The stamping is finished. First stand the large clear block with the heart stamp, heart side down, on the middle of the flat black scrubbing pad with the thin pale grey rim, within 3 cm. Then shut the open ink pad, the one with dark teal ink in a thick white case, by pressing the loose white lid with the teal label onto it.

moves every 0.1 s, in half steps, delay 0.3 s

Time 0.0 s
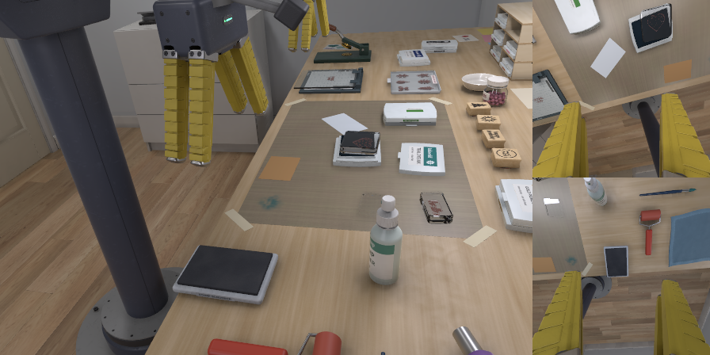C531 R486549357500600500459500409110e400497353 L522558493500600500459500409110e515513578

hold
R492500493 L503504492
R479498484 L510512480499500498500
R457496467 L519522462497498495500
R438494455 L530534443497496493500
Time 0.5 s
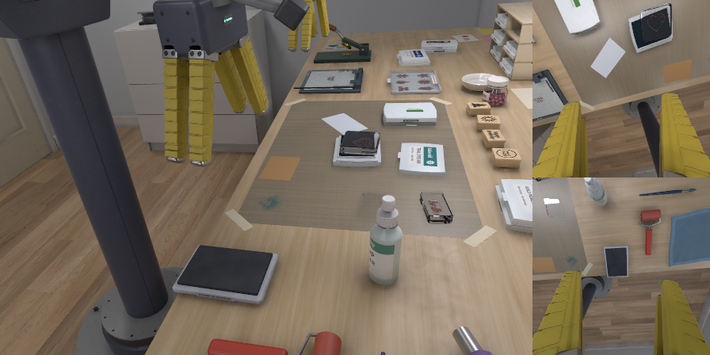C531 R486549357500600500459500409110e400497352 L523559493500600500459500409110e515513578

R425494441 L536542427495494489500
R418494436 L540548418496494487500e495552427
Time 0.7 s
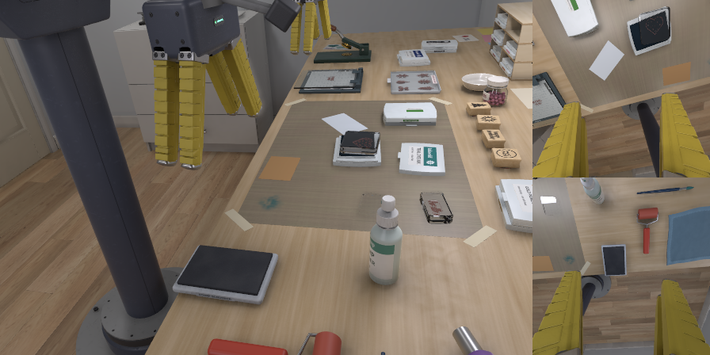C531 R482549354500600500459500409110e396497350 L525561489502600499460500409110e515515574

R413492435 L542550417496494487500e492556424
R412492434 L542552417493494486500
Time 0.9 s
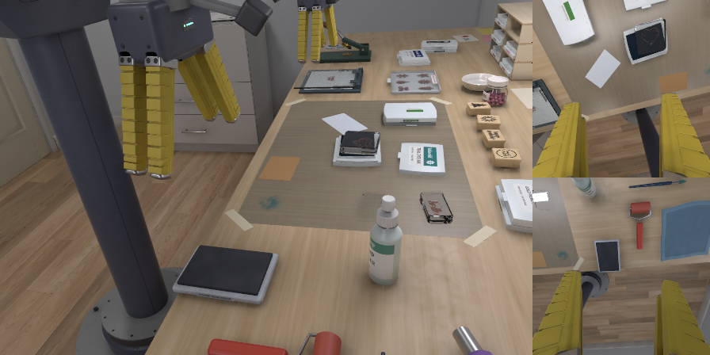C531 R474548347500600500459500409110e388496346 L529565481505600498462500408110e516519567

R418492436 L541554420493494486500
R423494442 L540562423495494485500
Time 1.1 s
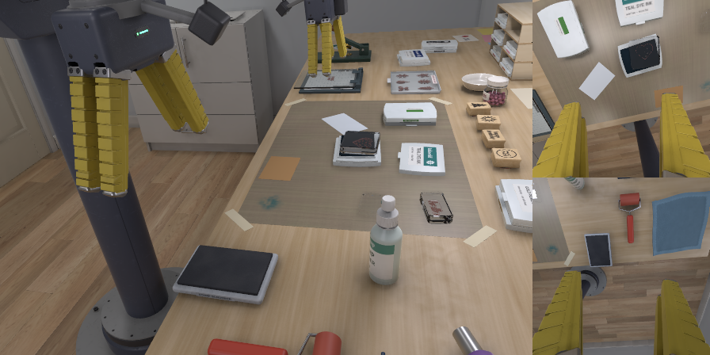C531 R464547340500600500459500409110e378496343 L534571473509600497464500407110e515525559

R440496454 L534566432495494485500
R457496467 L526570448496494487500
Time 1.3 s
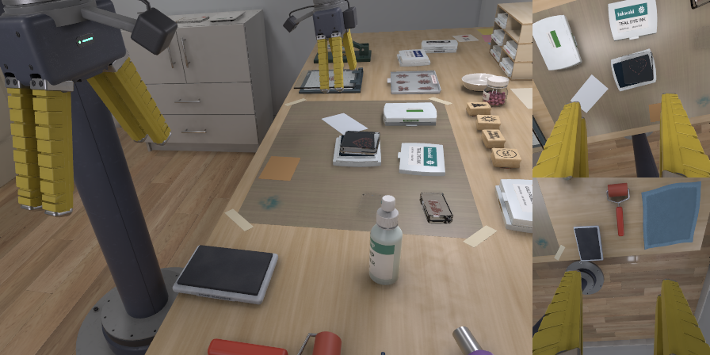C531 R455546333500600500459500409110e369496340 L538577464514599495466500406110e514530551

R477496485 L517562467495496489500
L510546484
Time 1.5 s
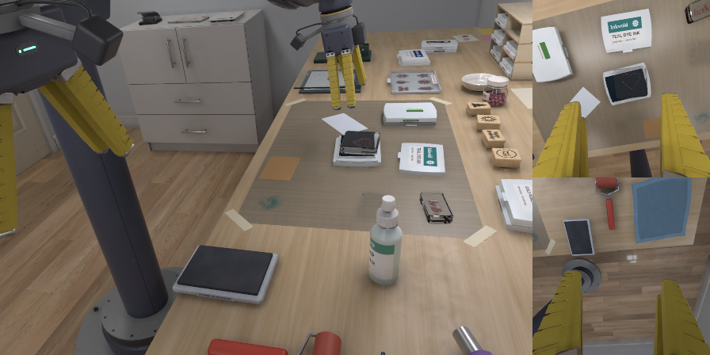C531 R448546327500600500459500409110e363495339 L542584456518598494468500405110e511535543

R500500500 L505526496
hold
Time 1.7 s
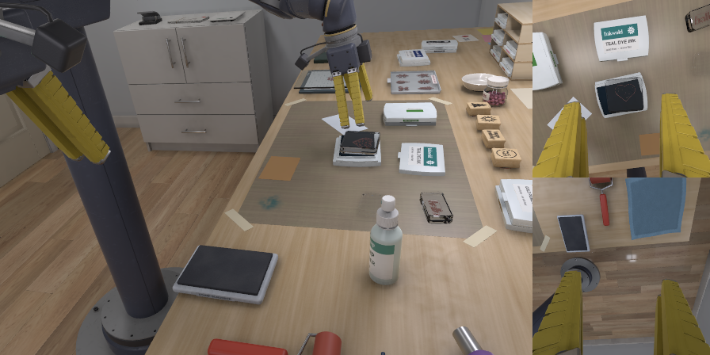C531 R445546325500600500459500409110e360495338 L544591452522597493470500405110e509539540

hold
R500500500
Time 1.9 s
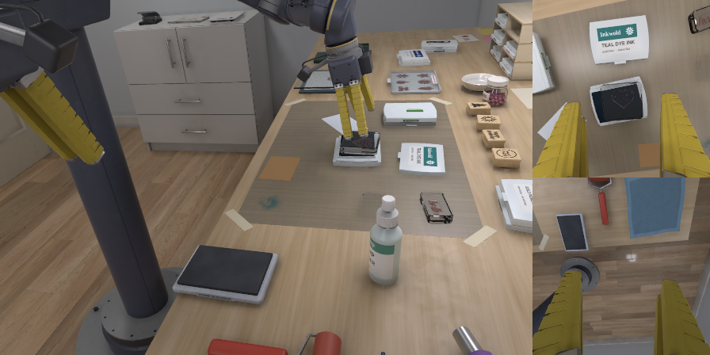C531 R445546325500600500459500409110e360495338 L545594452523597493470500405110e508540539

hold
L500506500
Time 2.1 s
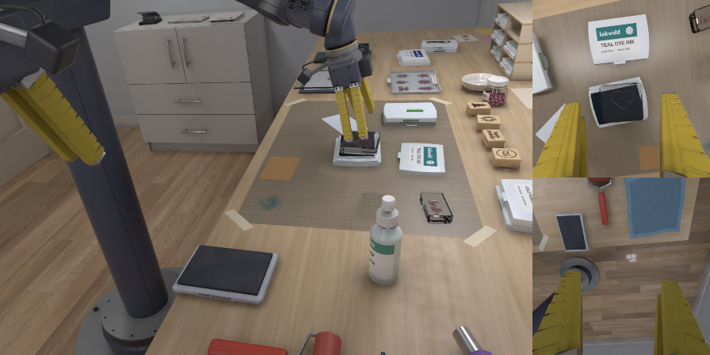C531 R445546325500600500459500409110e360495338 L545594452523597493470500405110e508540539

L500516500500502500500
L498528501500504500500
L500534500500504500500
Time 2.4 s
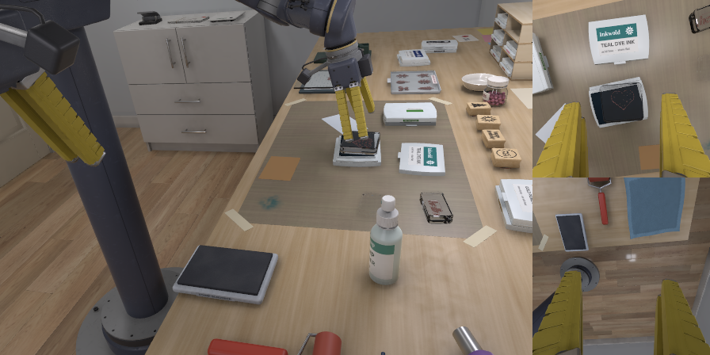C531 R445546325500600500459500409110e360495338 L545594452523597492470500405110e508541539

L500532500
L500524500500502500462
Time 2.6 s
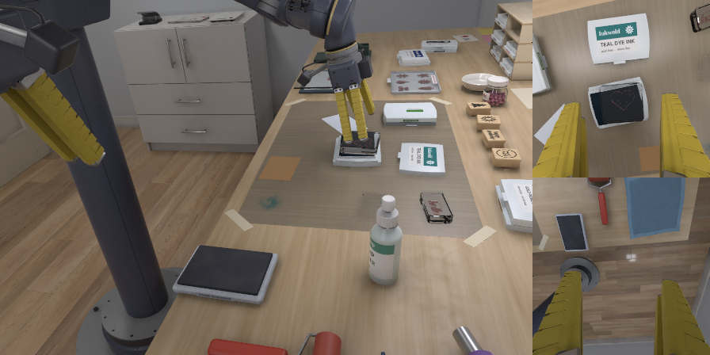C531 R445546325500600500459500409110e360495338 L545596452523597492469500405110e507542539

L500516500
L500508500
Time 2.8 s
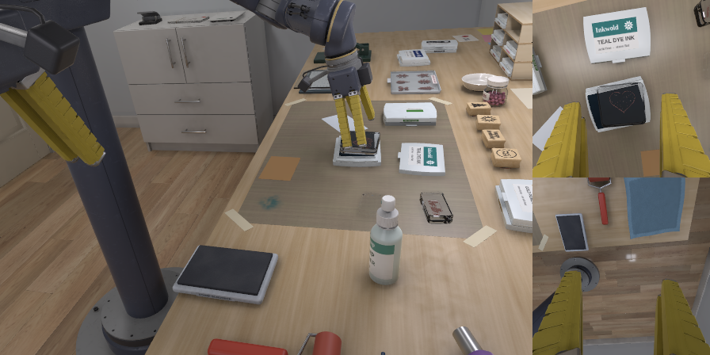C531 R445546325500600500459500409110e360495338 L545600452523597492467500405110e506543539

hold
hold
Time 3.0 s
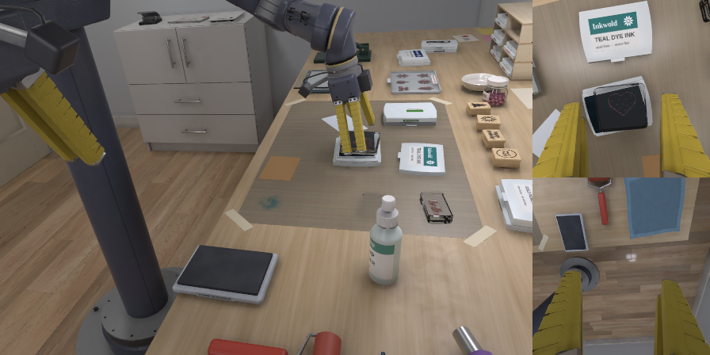C531 R445546325500600500459500409110e360495338 L545603452523597492467500406110e506544539

hold
hold
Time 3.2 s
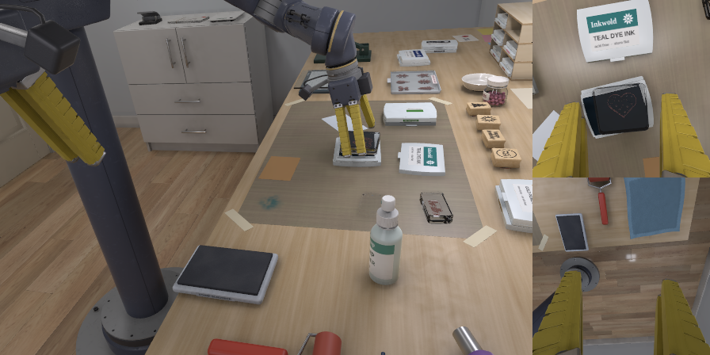C531 R445546325500600500459500409110e360495338 L545603452523597492467500406106e505544539

hold
hold
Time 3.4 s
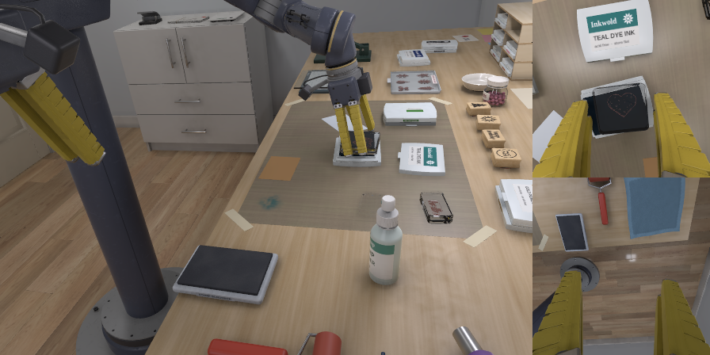C531 R445546325500600500459500409110e360495338 L545603452523597492467500406082e505544539

L500484500
L499464498
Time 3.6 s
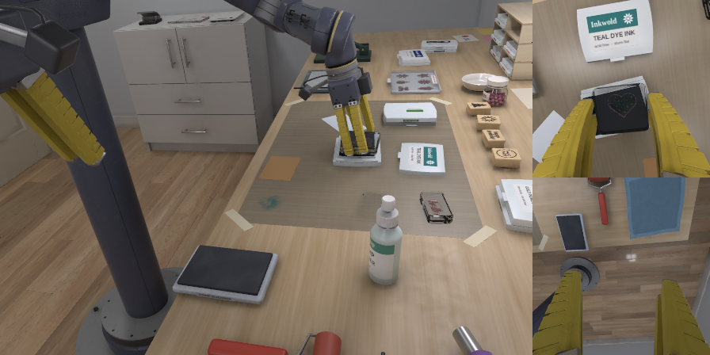C531 R445546325500600500459500409110e360495338 L545603452523597492467500406080e505544539

L489450487500504500500
L478446473500508500500
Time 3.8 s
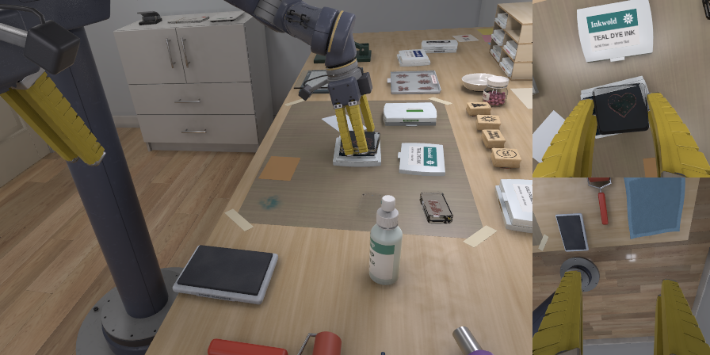C531 R445546325500600500459500409110e360495338 L545603452523597492467500406080e506544539

L459464449500516500500
L443484428501524502500
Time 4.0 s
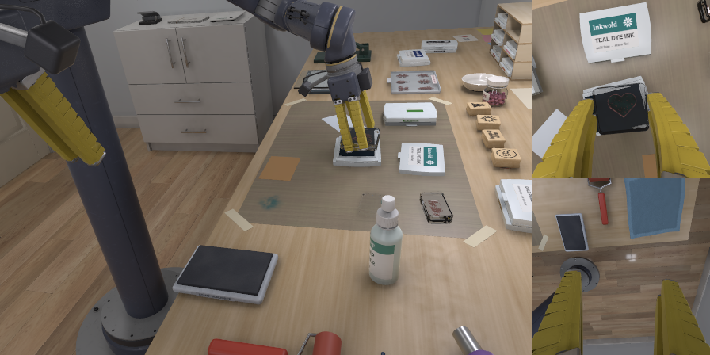C531 R445546325500600500459500409110e360495338 L544598451523597492467500406079e507542539

L432498415503530501500
L434498414500530500500
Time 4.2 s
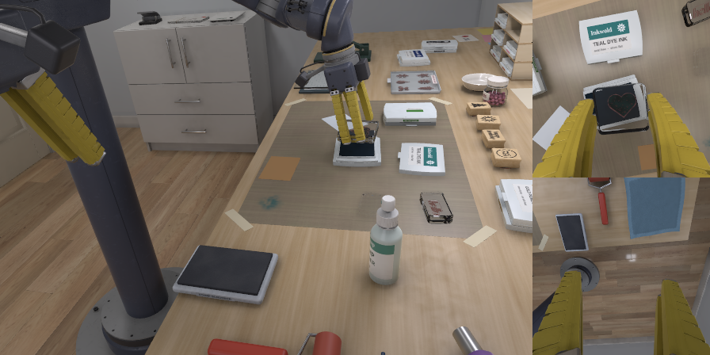C531 R445546325500600500459500409110e360495338 L541593448523597490463500407079e508540536

L431498413497532499500
L429500414499532498500
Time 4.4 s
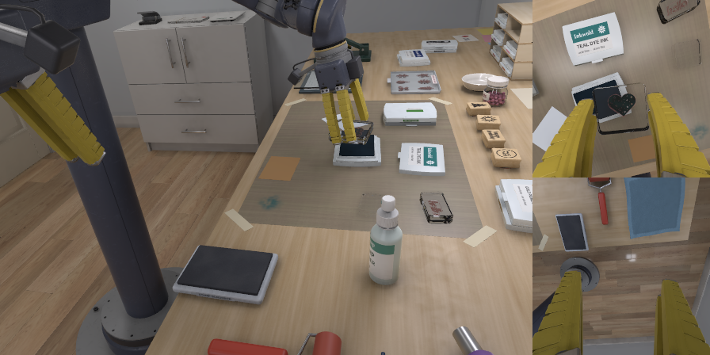C531 R445546325500600500459500409110e360495338 L534592439521597489453500412079e506541528

L429500414500530500500
L431500413500530500500
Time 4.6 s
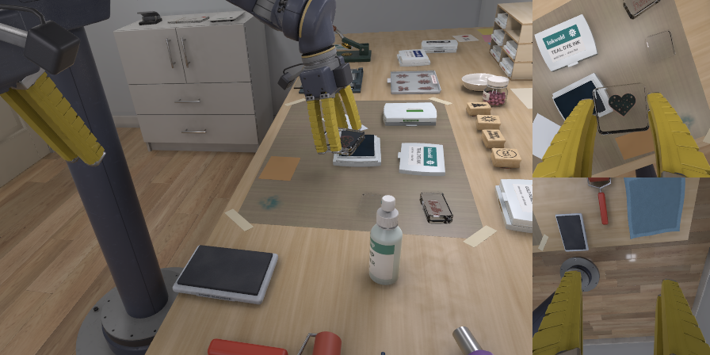C531 R445546325500600500459500409110e360495338 L527592429520597487443500418079e504542521

L431498413498530501500
L432498415498530501500
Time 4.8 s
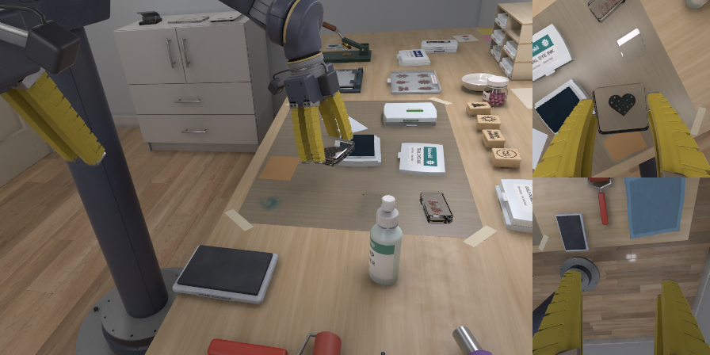C531 R445546325500600500459500409110e360495338 L520592420519597484434501425079e502542513

L432498415500530500500
L430498416500530500500
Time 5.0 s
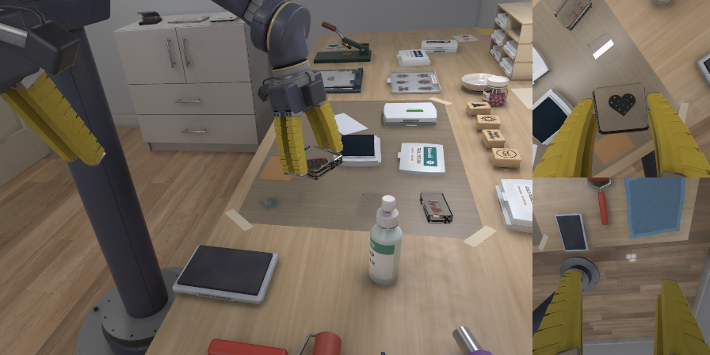C531 R445546325500600500459500409110e360495338 L512592410516597482426500433079e498542504

L429498414498530501500
L431498413497530499500
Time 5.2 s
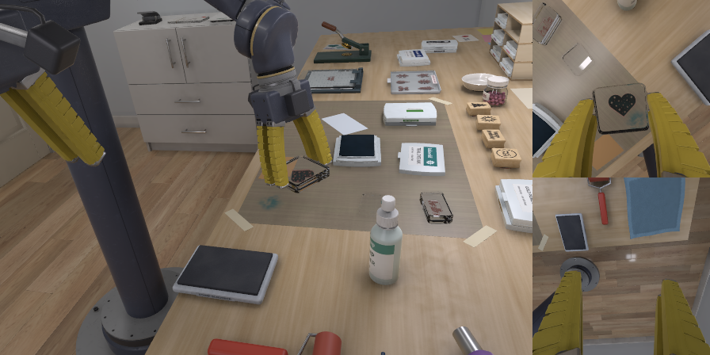C531 R445546325500600500459500409110e360495338 L505592401514597481419500442079e494541496

L431500413499530498500
L430502416500530500500
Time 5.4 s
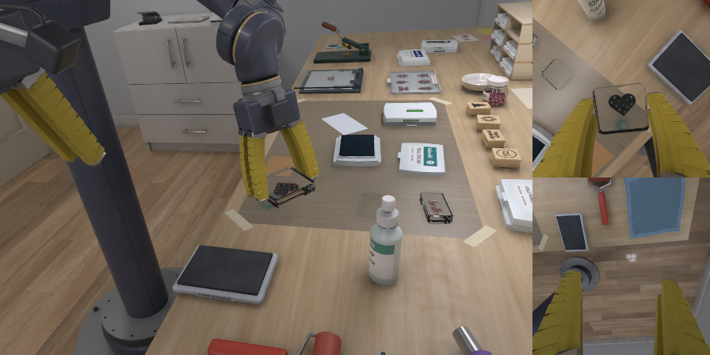C531 R445546325500600500459500409110e360495338 L498592391511597479412500452079e489540488

L438512423498528501500
L449522436497522499500
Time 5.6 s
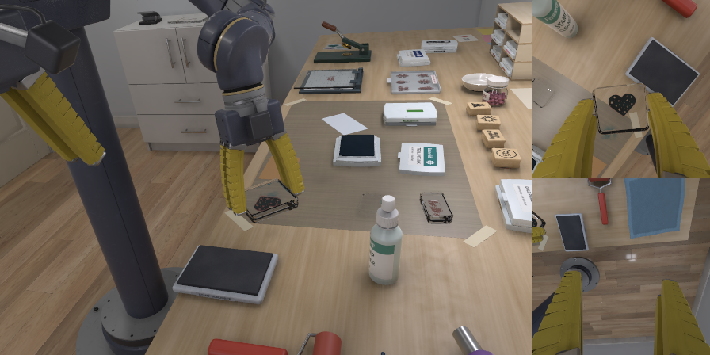C531 R445546325500600500459500409110e360495338 L490592382509597478407500462079e483538479

L467530460497514499500
L488530484
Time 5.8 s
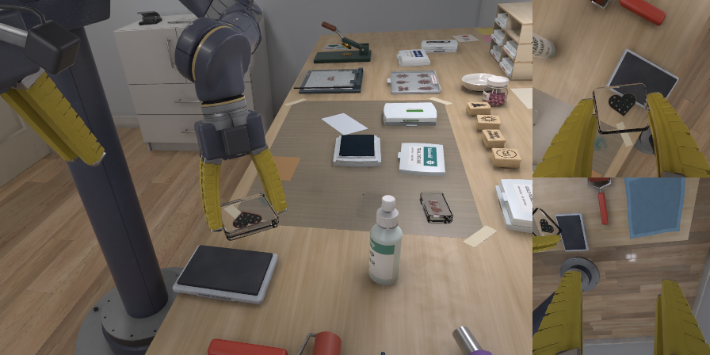C531 R445546325500600500459500409110e360495338 L483593373506597478404500473079e477535470

L499520498
hold
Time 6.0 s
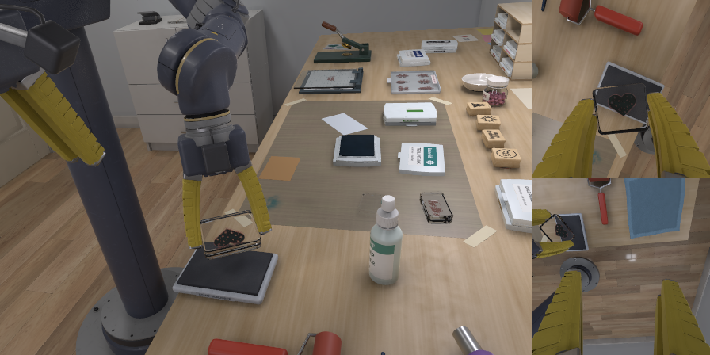C531 R445546325500600500459500409110e360495338 L478596366505597477402500480079e471535466

hold
hold
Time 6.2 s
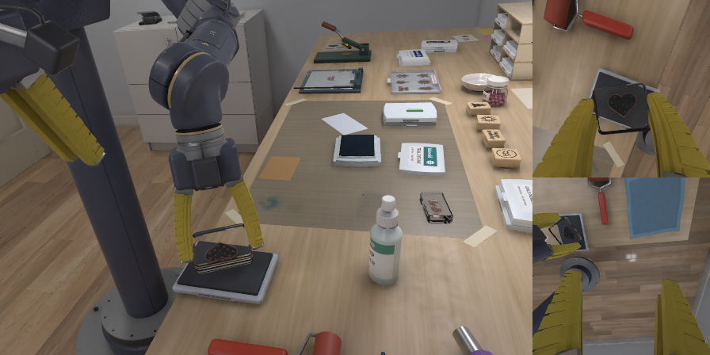C531 R445546325500600500459500409110e360495338 L477599365504597476402500481079e470535465

L501510502
L499518503
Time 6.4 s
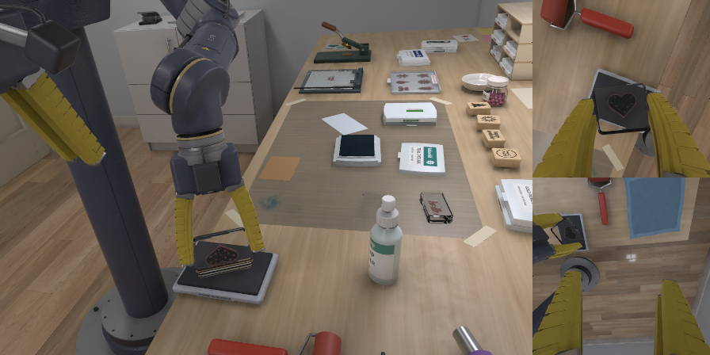C531 R445546325500600500459500409110e360495338 L477599365504597476402500481079e470535465

L499520503
L501516502
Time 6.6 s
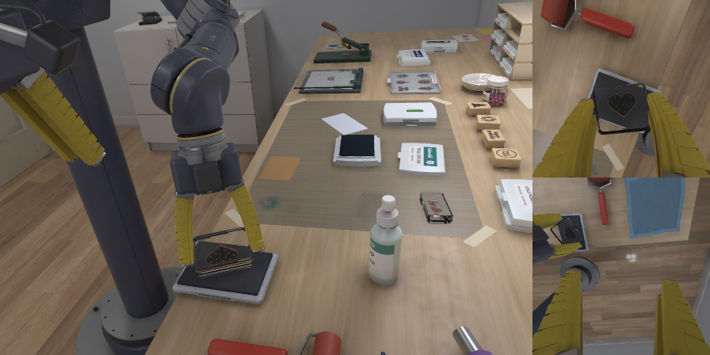C531 R445546325500600500459500409110e360495338 L477600365504597476402500481079e470536465

L500514500
L500512500500500500519
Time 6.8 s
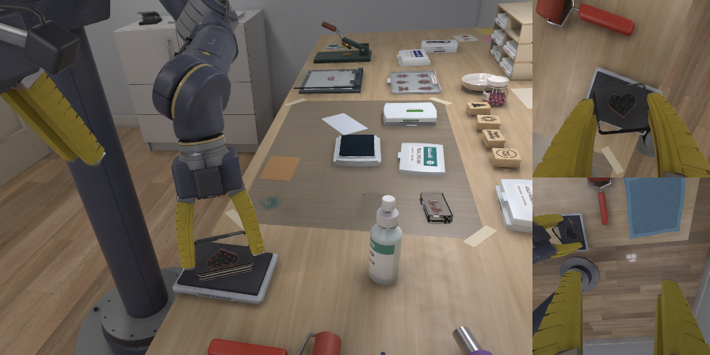C531 R445546325500600500459500409110e360495338 L477602365504597476402500481079e469537466

hold
L501504502
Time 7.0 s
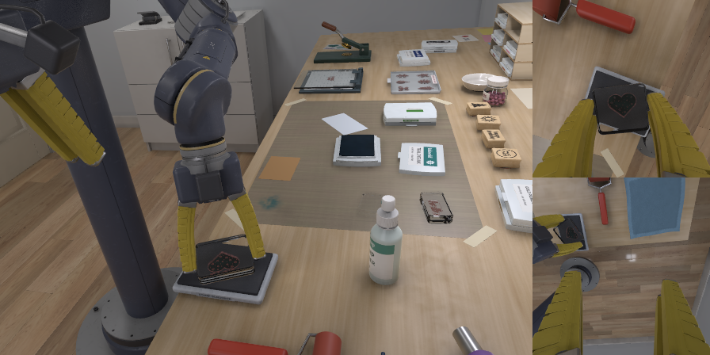C531 R445546325500600500459500409110e360495338 L477604365504597476402500481079e469537465

hold
hold
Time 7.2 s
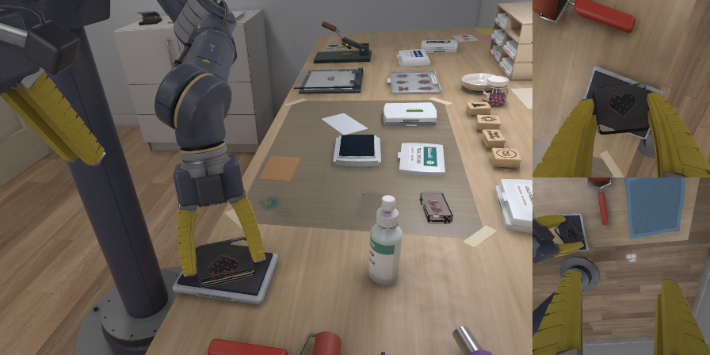C531 R445546325500600500459500409110e360495338 L477604365504597476402500481085e468537465

hold
hold
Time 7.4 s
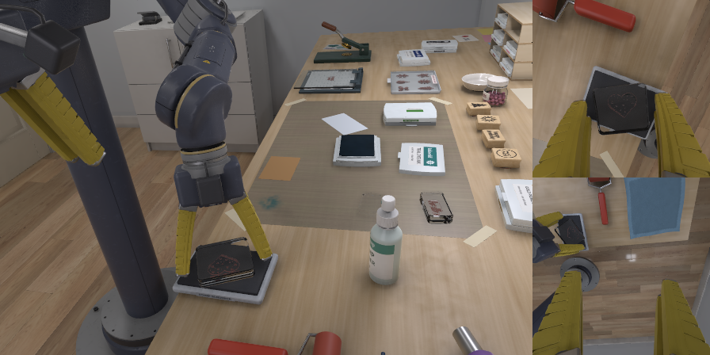C531 R445546325500600500459500409110e360495338 L477605366504597476402500481100e468537465

hold
L500484500
L503466501
L511452508
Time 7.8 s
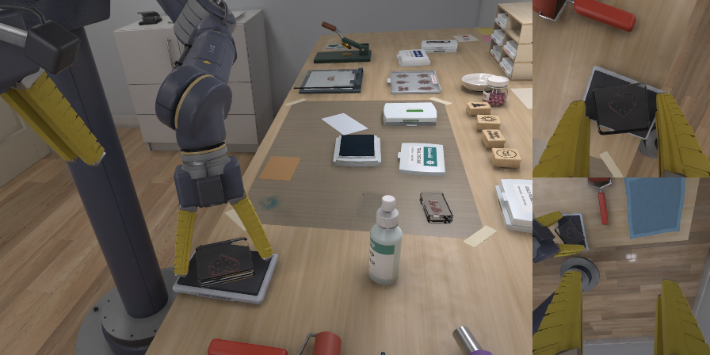C531 R445546325500600500459500409110e360495338 L477605366504597476402500481100e468537465

L525448519500502500500
L547464537498504501500
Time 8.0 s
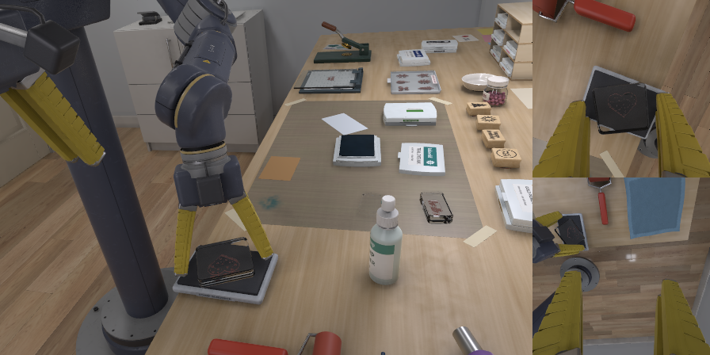C531 R445546325500600500459500409110e360495338 L477602366504597476402500481100e470537466

L568486554497504499506
L580500564497504499500
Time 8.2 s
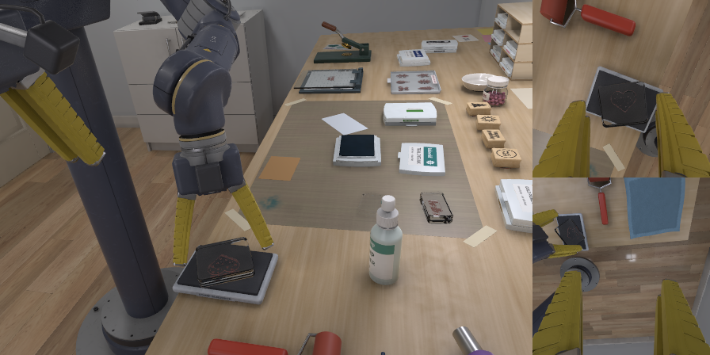C531 R445546325500600500459500409110e360495338 L479597367505597476402500481100e474536468

L582502564496506500500
L583504566496506500500
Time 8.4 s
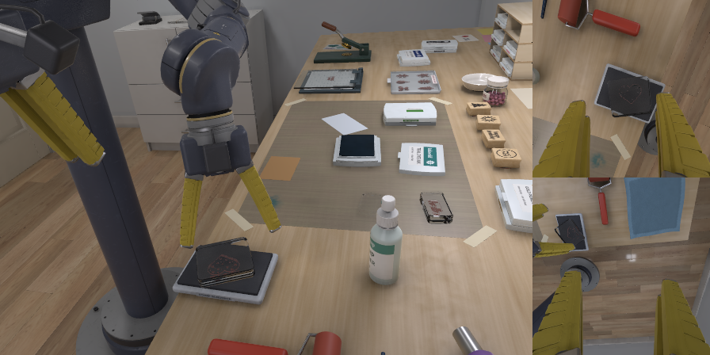C531 R445546325500600500459500409110e360495338 L485594372504597475401500483100e480537475

L583504566496504500500
L583502566496504500500
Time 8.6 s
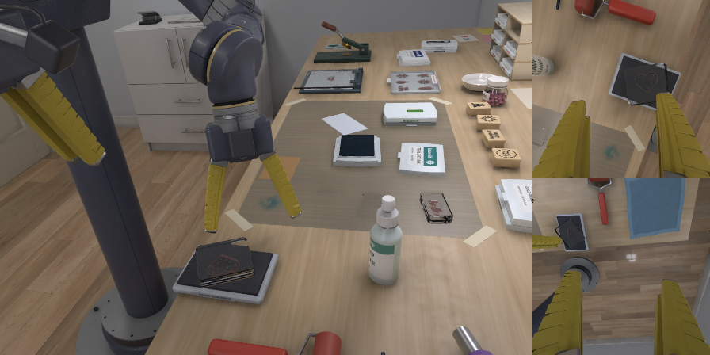C531 R445546325500600500459500409110e360495338 L493593379505596473401500485100e486539483

L583502566496506500500
L583502566496506500500
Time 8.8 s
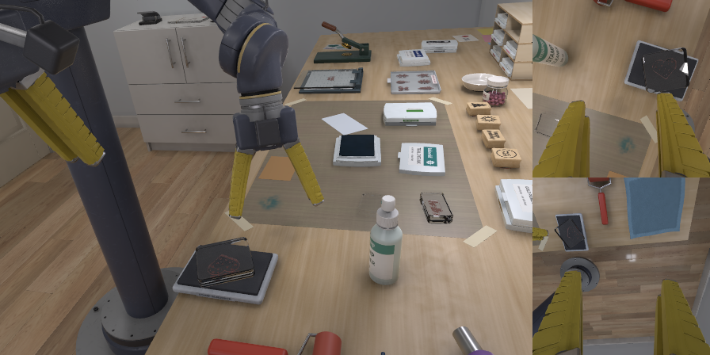C531 R445546325500600500459500409110e360495338 L502594386504596471401500487106e491540491

L583504566496504500500
L583504566496504500500
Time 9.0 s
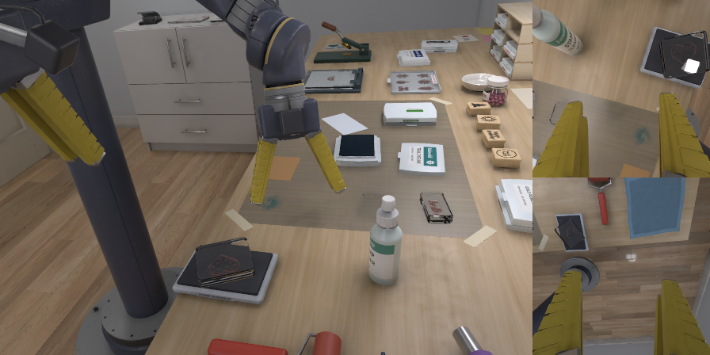C531 R445546325500600500459500409110e360495338 L511594394504595470401500488106e496541498

L583502566496506500500
L584502564496506500500
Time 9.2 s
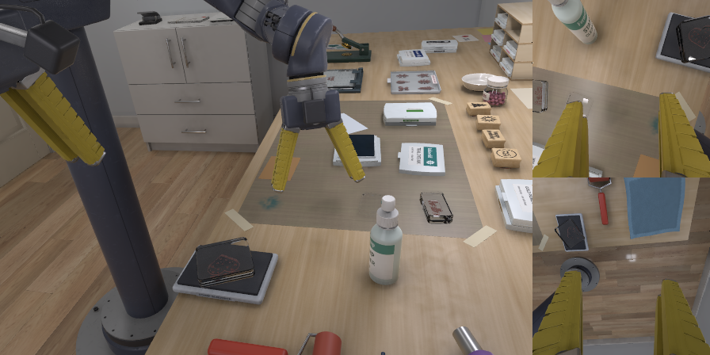C531 R445546325500600500459500409110e360495338 L520594401503595468400500491106e499541506

L582502564496504500500
L582502564496504500500
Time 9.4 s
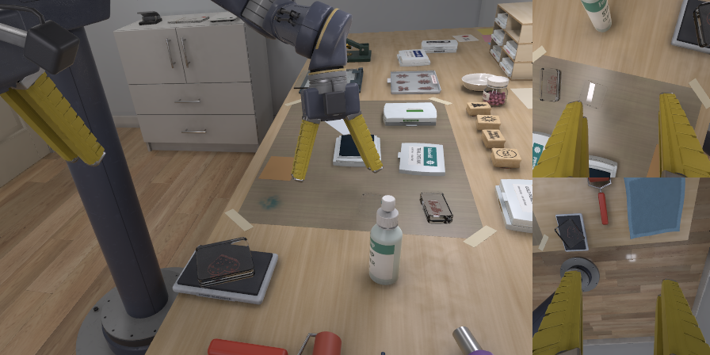C531 R445546325500600500459500409110e360495338 L529595408503594466400500493106e502541512

L584502568496506500500
L583502566496506500500
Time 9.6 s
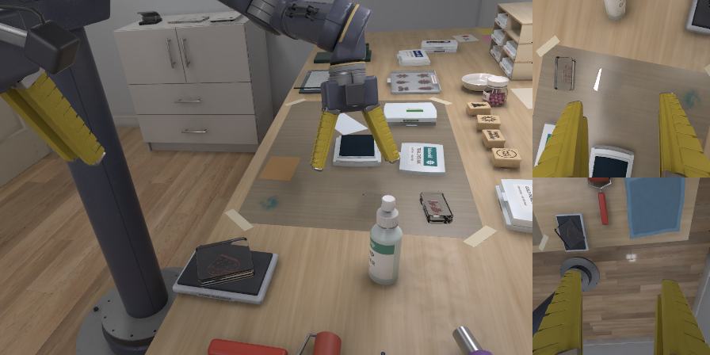C531 R445546325500600500459500409110e360495338 L538595415502593464400500495106e504540517

L583502566495504498500
L583502566495504498500
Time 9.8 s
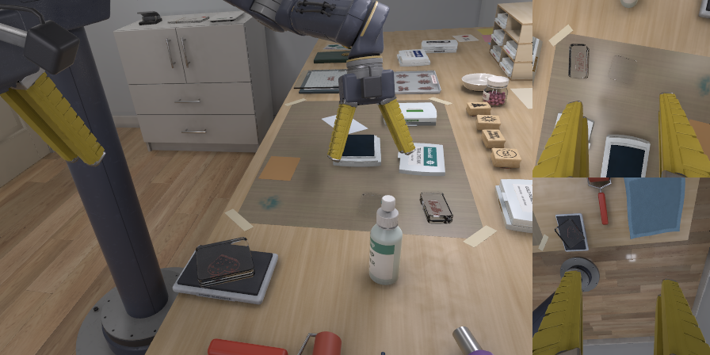C531 R445546325500600500459500409110e360495338 L547595423501593463400499497106e506539522

L582504564496504500500
L574512557497504499500
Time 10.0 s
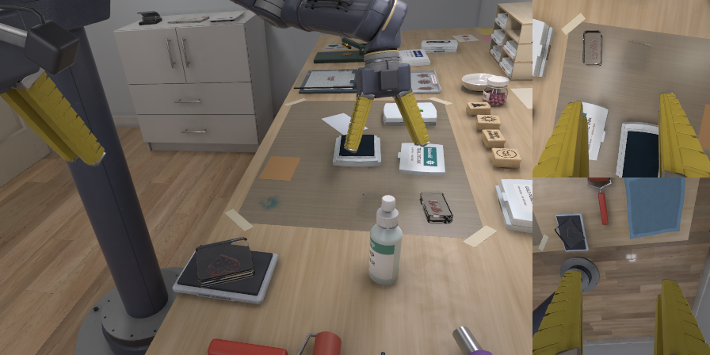C531 R445546325500600500459500409110e360495338 L556595430500592461400499499106e508537525

L562520550497504499500
L541524534
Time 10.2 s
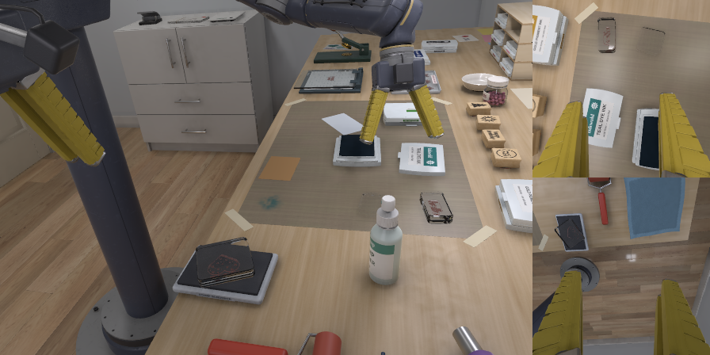C531 R445546325500600500459500409110e360495338 L565595438499591459400500501106e509535526

L519526515
L505518502
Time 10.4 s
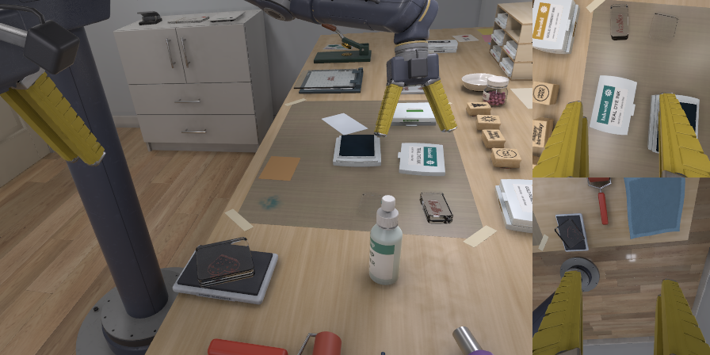C531 R445546325500600500459500409110e360495338 L573597444498591458400499503106e510534525

hold
hold
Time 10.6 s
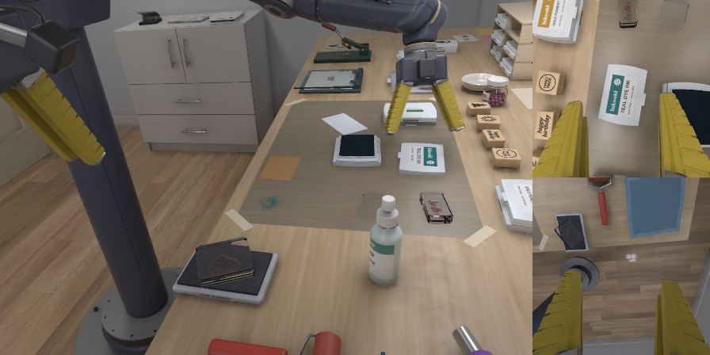C531 R445546325500600500459500409110e360495338 L577600447498590457400499503106e510533523

hold
L498512501
